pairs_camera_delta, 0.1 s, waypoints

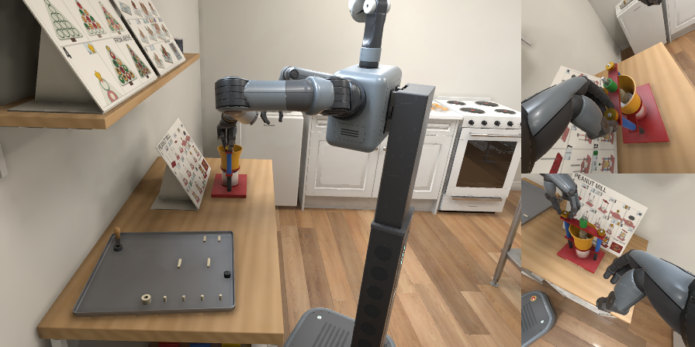R 62 -249 1754, 18 97 13, -98 18 4, 40, tips 17 18 124, 26 75 125, 6 75 124, -15 75 121. L -131 -114 1544, -4 92 39, 38 37 -85, 20, tips 17 -26 123, 25 -64 125, 6 -61 124, -13 -41 62. Base. Camera 739, 3 -92 -40

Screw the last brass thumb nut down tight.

R: position x=+1 y=+0 z=+0 grip=-1 thumb thumb_x=+0 thumb_y=+0 thumb_z=+0 index index_x=+0 index_y=+0 index_z=+0 middle middle_x=+0 middle_y=+0 middle_z=+0 ring ring_x=+0 ring_y=+0 ring_z=+0 | L: position x=+2 y=+0 z=+0 rotation rx=-0.5 ry=+21.6 rz=+8.4 grip=-14 thumb thumb_x=+2 thumb_y=-18 thumb_z=-5 index index_x=-1 index_y=+12 index_z=-4 middle middle_x=+0 middle_y=+8 middle_z=-3 ring ring_x=+0 ring_y=+0 ring_z=-4 | base forward=+0 left=+0 turn_left=+0.0
